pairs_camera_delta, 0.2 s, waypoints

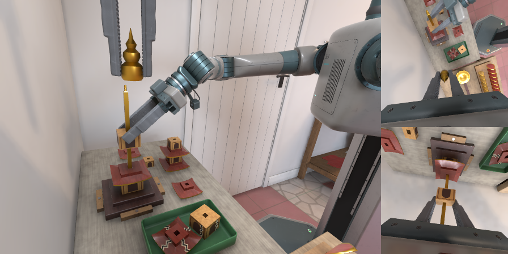R -165 15 489, -72 68 -11, 45 35 -83, 51. L -76 -79 247, -6 93 35, 97 -2 24, 26. Base. Camera 396, 6 -93 -35

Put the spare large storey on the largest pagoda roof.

R: position x=-2 y=+43 z=+18 rotation rx=+0.1 ry=+0.1 rz=-0.1 grip=-10 | L: position x=+0 y=+0 z=+0 grip=-26 | base forward=+0 left=+0 turn_left=+0.0
